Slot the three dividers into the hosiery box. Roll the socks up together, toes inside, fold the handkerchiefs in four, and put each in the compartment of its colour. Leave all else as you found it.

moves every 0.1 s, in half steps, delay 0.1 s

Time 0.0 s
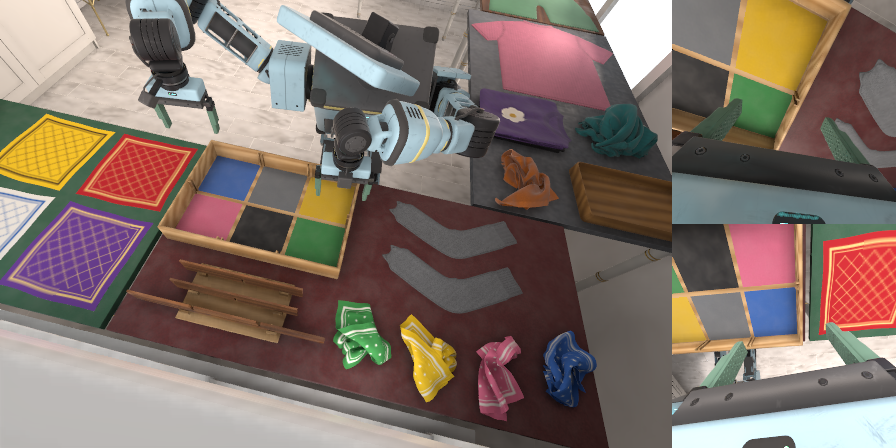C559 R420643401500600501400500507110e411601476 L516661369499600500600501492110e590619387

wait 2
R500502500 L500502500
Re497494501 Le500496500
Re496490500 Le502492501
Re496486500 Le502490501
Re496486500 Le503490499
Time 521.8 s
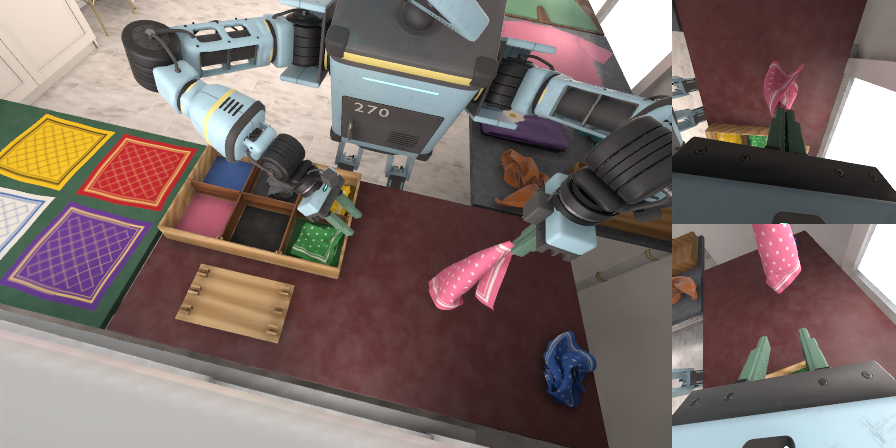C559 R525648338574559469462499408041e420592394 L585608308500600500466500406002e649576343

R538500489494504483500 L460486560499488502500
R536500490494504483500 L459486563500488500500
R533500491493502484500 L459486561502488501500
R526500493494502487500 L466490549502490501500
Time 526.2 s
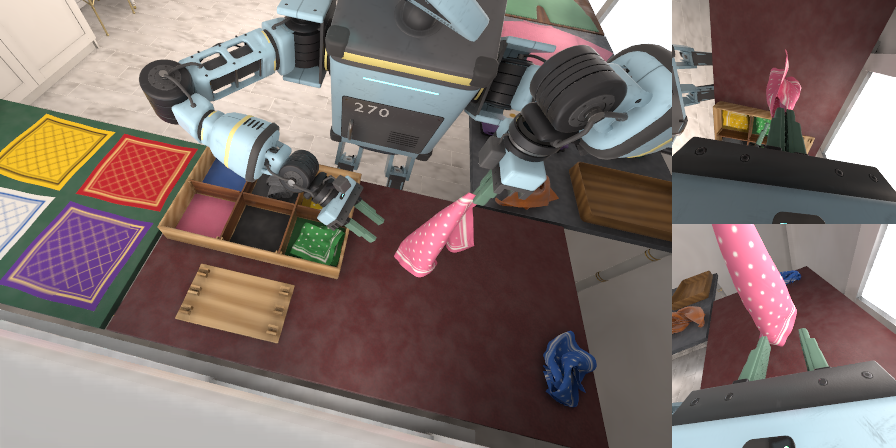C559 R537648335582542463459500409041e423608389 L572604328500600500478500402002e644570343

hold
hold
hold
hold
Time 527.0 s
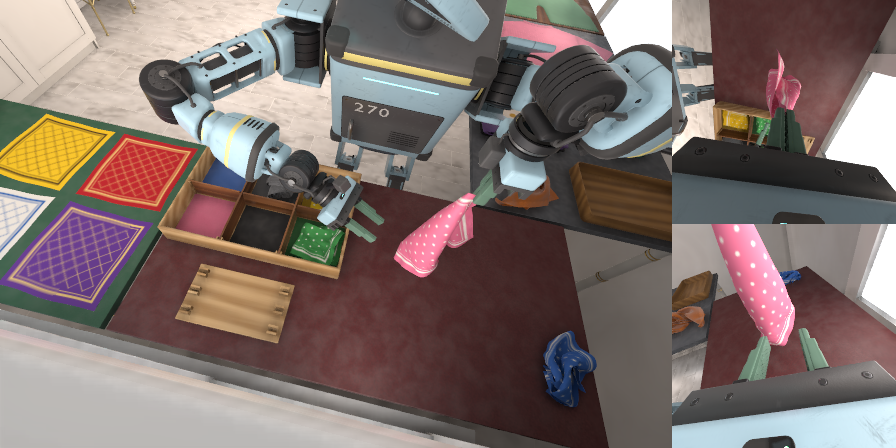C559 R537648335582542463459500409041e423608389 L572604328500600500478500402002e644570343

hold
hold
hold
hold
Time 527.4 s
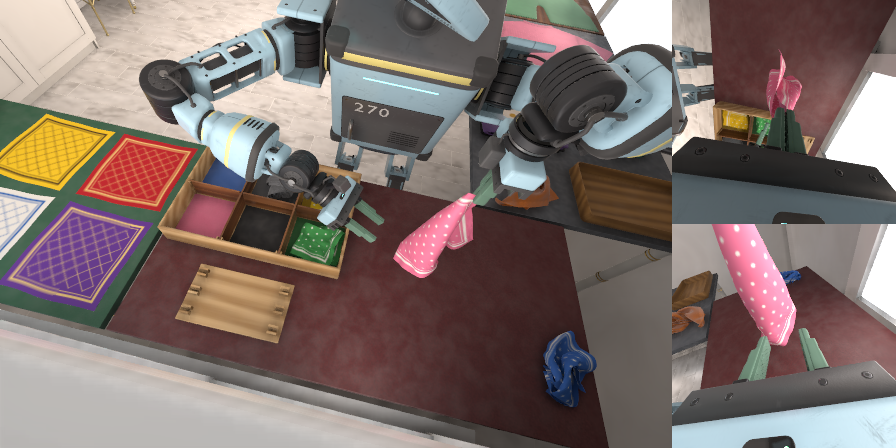C559 R537648335582542463459500409041e423608389 L572604328500600500478500402002e644570343

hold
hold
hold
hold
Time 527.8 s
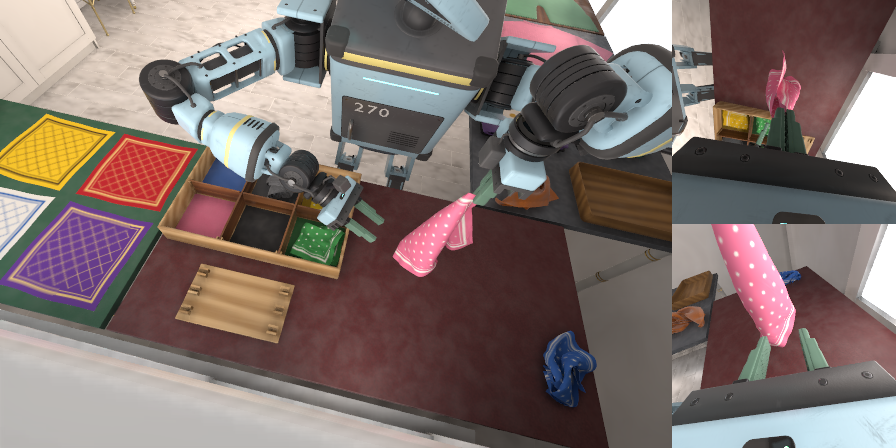C559 R537648335582542463459500409041e423608389 L572604328500600500478500402002e644570343

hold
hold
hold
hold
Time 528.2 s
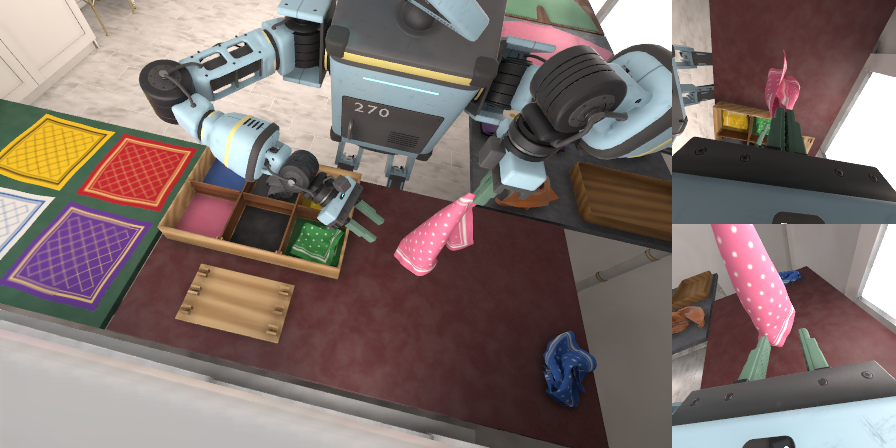C559 R537648335582542463459500409041e423608389 L572604328500600500478500402002e644570343

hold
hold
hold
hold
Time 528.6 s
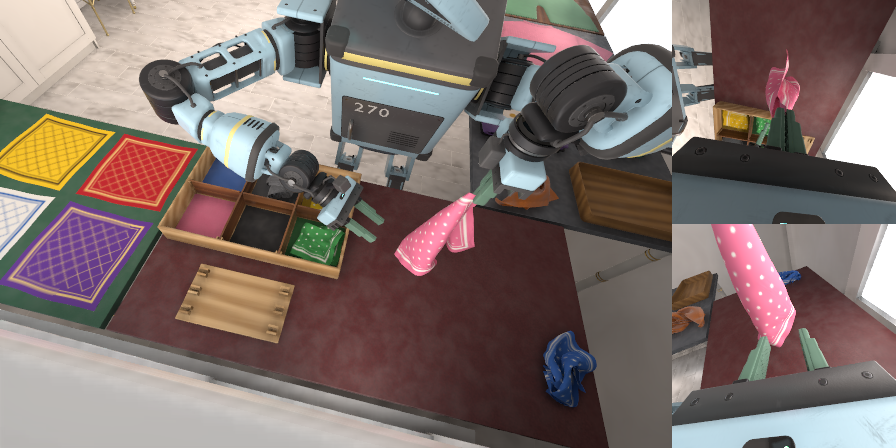C559 R537648335582542463459500409041e423608389 L572604328500600500478500402002e644570343

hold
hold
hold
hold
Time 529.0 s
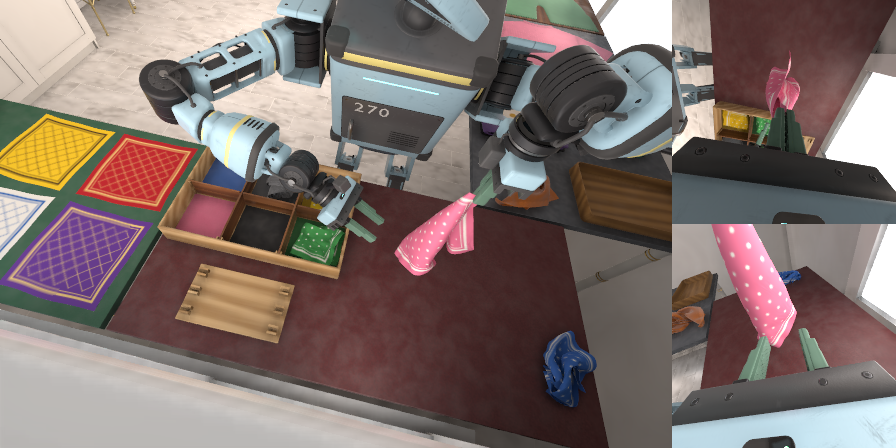C559 R537648335582542463459500409041e423608389 L572604328500600500478500402002e644570343

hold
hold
L500500500500498500500
L500500500500492500500
L500500500500484500500e500492504
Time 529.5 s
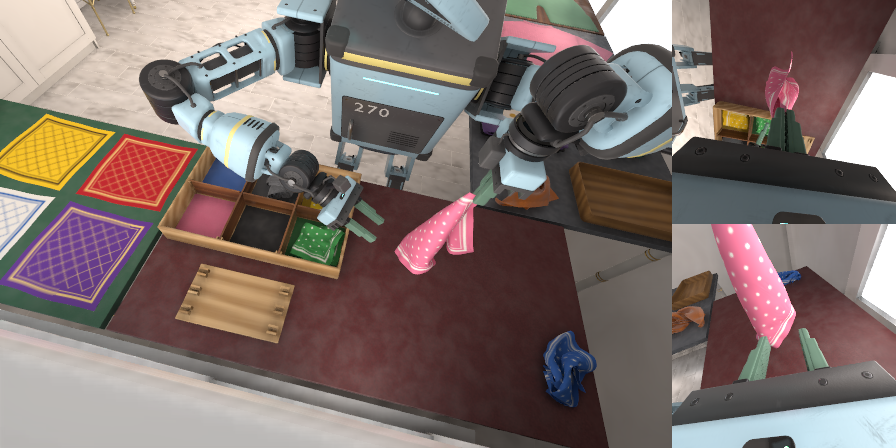C559 R537648335582542463459500409041e423608389 L572604328500600500479500402002e644570343

L500500500500474500500
L501500498500466500500
R500500500 L501498498500464500500
L501500498500464500500
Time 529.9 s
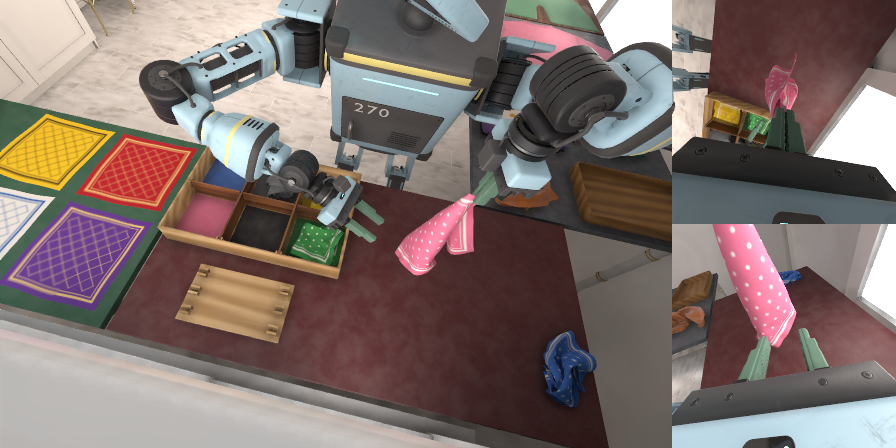C559 R537648335582542463459500409041e423608389 L572604328500600500497500400002e645569344

L498500499500464500500e500488506
L498500499500464500500
L500498500500464500500
L501500498500462500500
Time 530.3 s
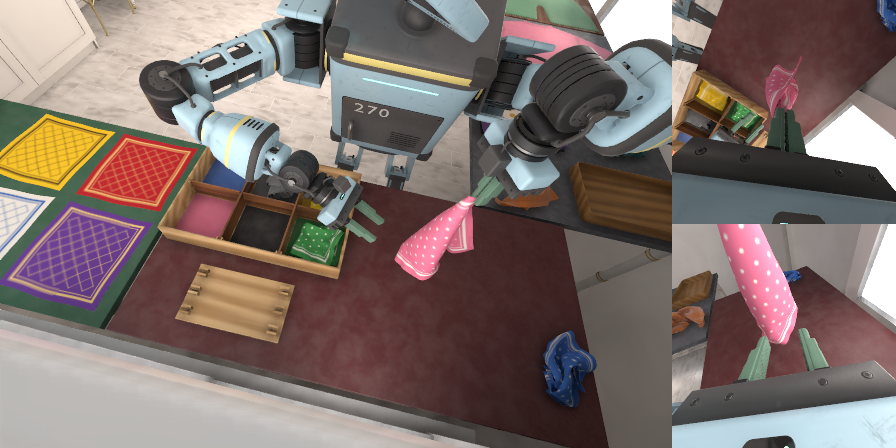C559 R537648335582542463459500409041e423608389 L572603328500600500524500403002e645567345

L501500498500462500500
L501498498500464500500
L498498499500464500500e500488506
L498500499500464500500
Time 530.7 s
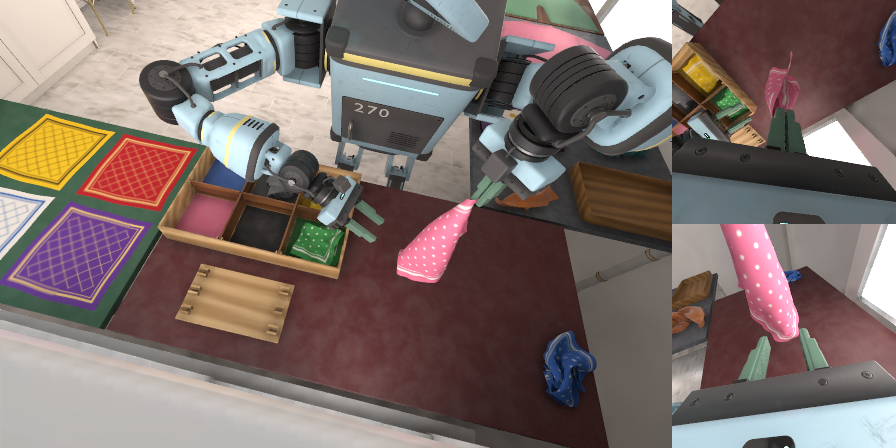C559 R537648335582542463459500409041e423608389 L572603327500600500550500414002e645566346

L500500500500464500500
L501500498502464501500
L501498498502464501500e500490506
L501500498500464500500
